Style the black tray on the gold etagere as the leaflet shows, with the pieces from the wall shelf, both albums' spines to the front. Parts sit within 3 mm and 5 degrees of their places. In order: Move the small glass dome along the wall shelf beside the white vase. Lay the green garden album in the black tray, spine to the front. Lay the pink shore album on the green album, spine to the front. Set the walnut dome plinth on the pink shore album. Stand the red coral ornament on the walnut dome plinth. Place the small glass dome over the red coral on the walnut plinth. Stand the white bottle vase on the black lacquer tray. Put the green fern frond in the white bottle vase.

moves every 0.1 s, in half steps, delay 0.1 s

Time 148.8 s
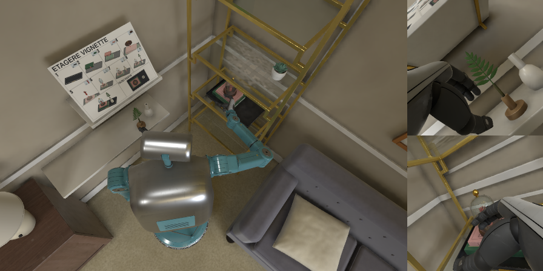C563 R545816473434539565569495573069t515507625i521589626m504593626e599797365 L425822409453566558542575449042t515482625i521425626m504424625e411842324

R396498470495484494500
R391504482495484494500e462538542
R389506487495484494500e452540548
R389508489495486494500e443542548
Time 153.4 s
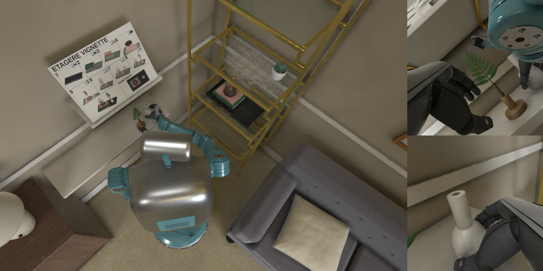C563 R425834457424561524529498596057t515509625i521581625m504582626e521818395 L425822409453566558542575449042t515482625i521425626m504424625e411842324

Rt500504500
Rt500504500
Rt500499500i500499500m500499500
Rt500503500i500497500m500498500
Rt501508499i500494500m500496499
Rt501513498i500492499m500496499
Rm500496499
Rt500513498i500491499m500494499
hold
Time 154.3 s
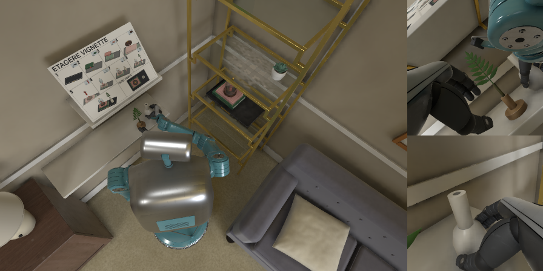C563 R425835457424561524529498596052t515514624i521580625m504582625e521818395 L425822409453566558542575449042t515482625i521425626m504424625e411842324

R500500500
Rt501513499
R500496500
R500488500e502490510
R506476499500502500500
R518468501500504500500
R538468500500510500500
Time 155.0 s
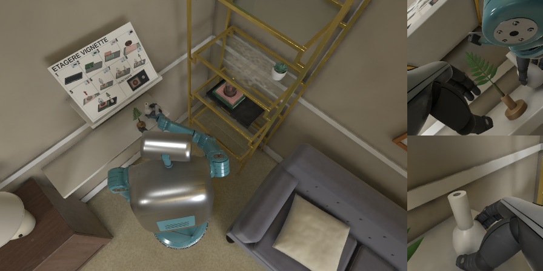C563 R426831457425561525530498596052t515514624i521579625m504582625e521817396 L425822410453566558542575449042t515482625i521425626m504424625e411842324

R564478501500520500500
R586490500500526500500e546518490
R598498503500530500500e553518487
R603500504500532500500e552518485
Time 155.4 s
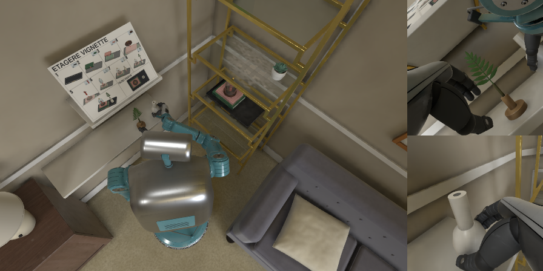C563 R440828458429561536543498590052t515514624i521579625m504582625e528819395 L425822409453566558542575449042t515482625i521425626m504424625e411842324

R604502501500532500500e551518481
R605502503500532500500e551516481
R604502505500530500500e549512482
R603506510500530500500e551508481
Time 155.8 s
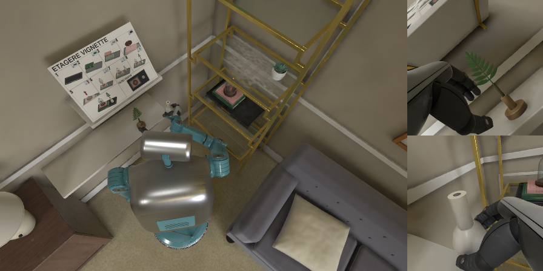C563 R463828459439561551563498578052t515514624i521579625m504582625e540823391 L425822409453566558542575449042t515482625i521425626m504424625e411842324

R604510516500526500500e553504482
R603514523500522500500e556500483
R603518528499520498500e558496482
R605520531499520498500e558492482
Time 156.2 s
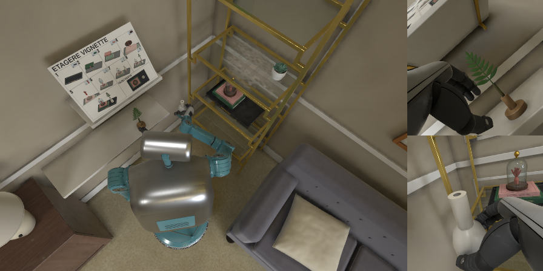C563 R485830463449561561576498565052t515514624i521579625m504582625e551824387 L425822410453566558542575449042t515482625i521425626m504424625e411842324

R605520531500518500500e556490483
R602518530500518500500e552490483
R598516526500518500500e547490483
R591512520500518500500e541488484
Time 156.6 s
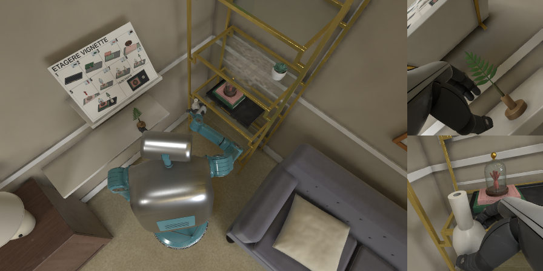C563 R507835470458561567584498555052t515514624i521579625m504582625e563822383 L425822410453566558542575449042t515482625i521425626m504424625e410842324

R584510515500516500500e537488485
R579506510502516499500e535488484
R578506506502516499500e533488485
R576504507500516500500
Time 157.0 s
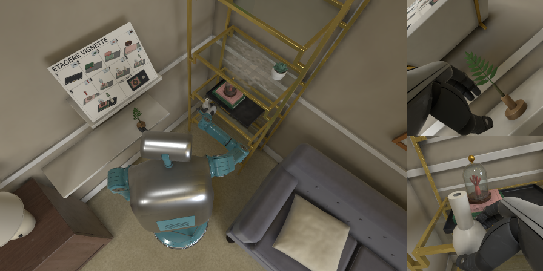C563 R525837473466561572590498544052t515514624i521579625m504582625e572819380 L425822410453566558542575449042t515482625i521425626m504424625e411842324

R576504507500516500500
R575504505499516498500t502514498i499492499
R576504507499516498500e528484489
R576504507500516500500e526482490
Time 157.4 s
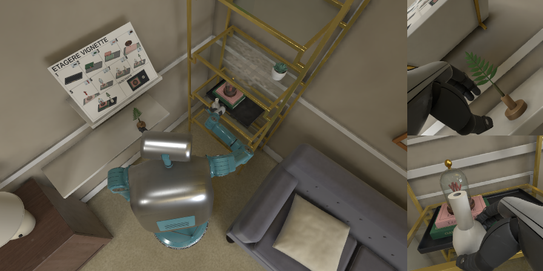C563 R542838474474561575594498534052t515514624i521579625m504582625e578817376 L425822409453566558542575449042t515482625i521425626m504424625e411842324

R576504507500516500500e525484488
R575504505500514500500e522486490
R575504505500514500500e520488491
R576504507500516500500e518486492
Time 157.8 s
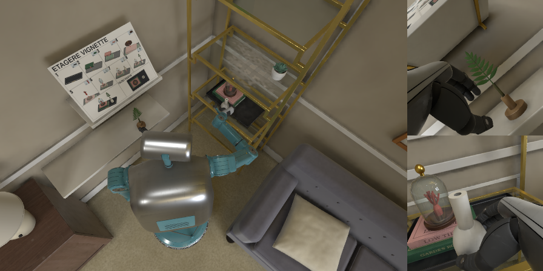C563 R558839476483561577597498523052t515514624i521579625m504582625e583814374 L425822409453566558542575449042t515482625i521425626m504424625e411842324

R574504508500516500500e515486495
R574504508500516500500
R573504506500516500500
R566502505499514498500
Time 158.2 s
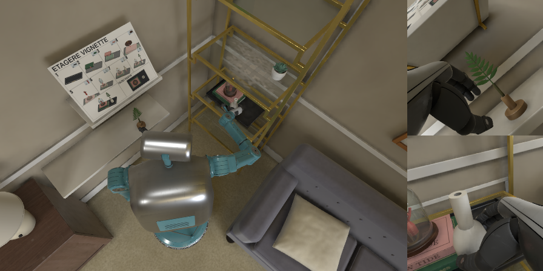C563 R575840478491561579599499512052t515514624i521579625m504582625e586811373 L425822410453566558542575449042t515482625i521425626m504424625e411842324

R552502503499510498500
R532502503500506500500
R513500500
hold
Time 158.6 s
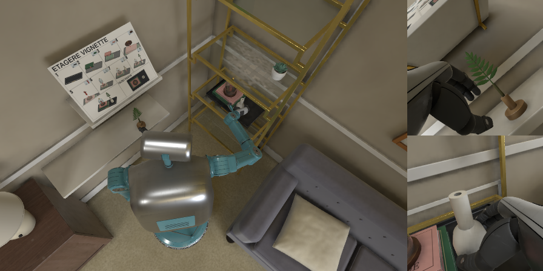C563 R584841479497561579600498506052t515514624i521579625m504582625e588810372 L425822410453566558542575449042t515482625i521425626m504424625e411842324

hold
hold
R512502501
R526506504
R543510507e511486499
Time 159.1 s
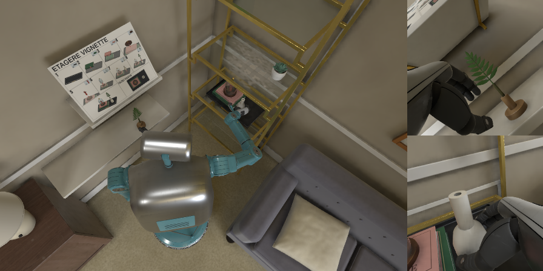C563 R586841479497561579600498505052t515514624i521579625m504582625e588810372 L425822410453566558542575449042t515482625i521425626m504424625e411842324

R551512510e513484499
R555512510
R554514508497500499500
R549516506
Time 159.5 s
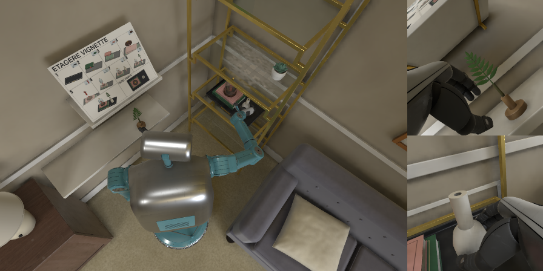C563 R597844481497561579600498506052t515514624i521579625m504582625e590807372 L425822410453566558542575449042t515482625i521425626m504424625e411842324

R537518505
R521522503
R510524502
R502522499
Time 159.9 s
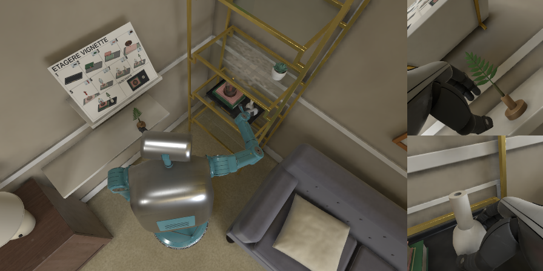C563 R604849482497562578600498506052t515514624i521579625m504582625e590807372 L425822409453566558542575449042t515482625i521425626m504424625e411842324

R501518497
R499514498
R500510500t501510499i500494500m500497500
Rt500503500i500498500m500499500
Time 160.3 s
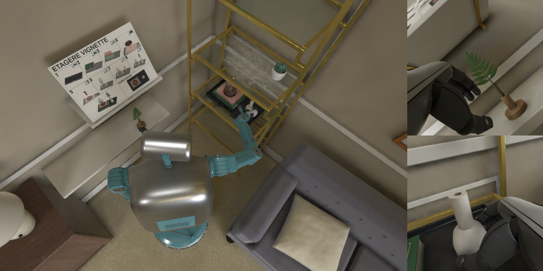C563 R604853482497562578600498506052t515514624i521579625m504582625e588809372 L425822409453566558542575449042t515482625i521425626m504424625e411842324

R500502500t500499500i500501500m500501500
Rt500499500i500501500m500501500
Rt500498500i500502500m500502500
Rt500498500i500502500m500503500
Rt500494500i500505500m500506500
R500500500t500490500i500510500m500510500
Rm500507500
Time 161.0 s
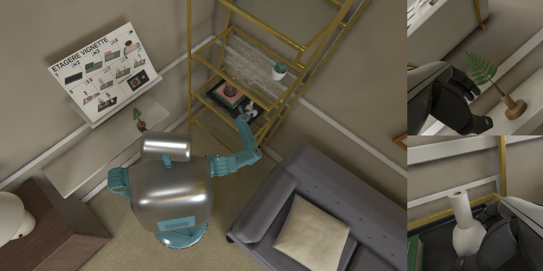C563 R604853482497562578600498506060t515510624i521583625m504586625e588810373 L425822409453566558542575449042t515482625i521425626m504424625e411842324

Rm500503500
hold
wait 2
R500496496
R499490489
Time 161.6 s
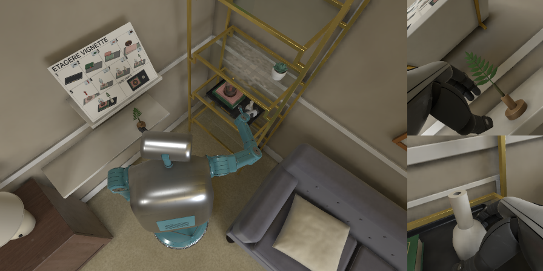C563 R604853482497562578600498506076t515501624i521592625m504593625e588810373 L425822409453566558542575449042t515482625i521425626m504424625e411842324

R502482479
R502476471e530474475
R502470462
R503468459
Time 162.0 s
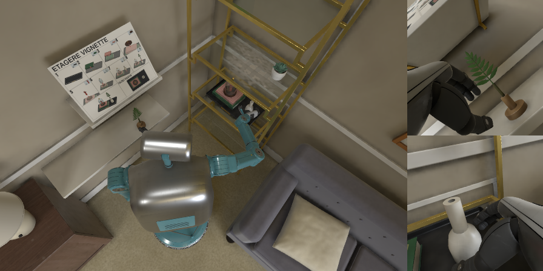C563 R604850478497562579600498505076t515501624i521592625m504593625e592807369 L425822410453566558542575449042t515482625i521425626m504424625e411842324

R501472464
R499478474
R500488487
hold
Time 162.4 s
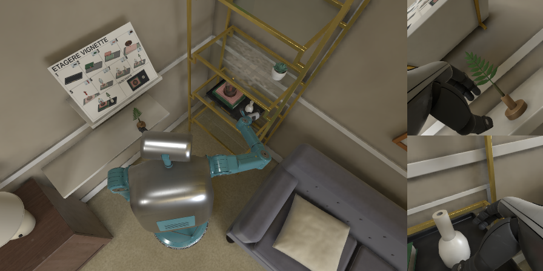C563 R604844470497562579600498506076t515501624i521592625m504593625e598800363 L425822409453566558542575449042t515482625i521425626m504424625e410842324

R500500500
hold
R496500500t500502500i500497500m500497500
R479498497502494504500t500508500i500491500m500492500
R454496495502486505500t500512500i500487500m500488500
